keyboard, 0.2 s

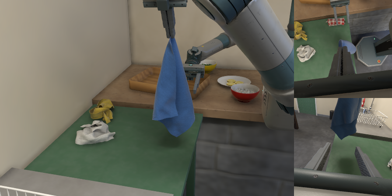R 150 492 1228, -27 31 -91, -96 -1 28, 70. L 71 197 994, 14 87 47, 96 -1 -28, 2. Base. Camera 694, -2 39 92, 100 4 0

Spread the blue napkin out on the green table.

L> x2
